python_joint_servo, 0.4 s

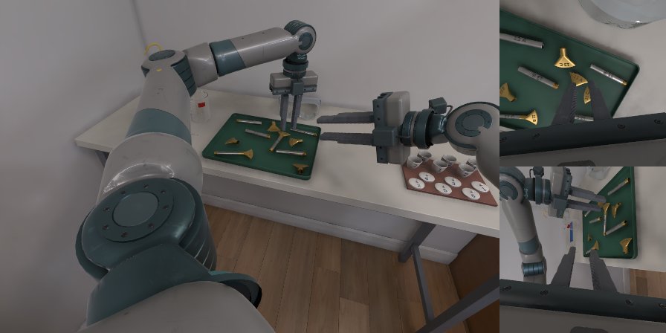R joints 81 -12 -75 74 -67 44 51, 474 431 165, -31 87 -38, 12 -36 -93, 30. L joints 93 78 -85 88 90 -99 82, 525 634 49, 0 0 -100, 95 -30 0, 24. Torso joints 585. Camera 94 79 469, 35 67 -65, 89 -46 0
right.servo_j([1.414, -0.208, -1.309, 1.290, -1.169, 0.769, 0.895])
right.gripper.move(0.030)
left.servo_j([1.631, 1.369, -1.478, 1.531, 1.576, -1.721, 1.430])
left.gripper.move(0.024)
torso.move(0.585)

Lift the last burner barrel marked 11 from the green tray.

left.servo_j([1.625, 1.328, -1.461, 1.467, 1.563, -1.733, 1.760])
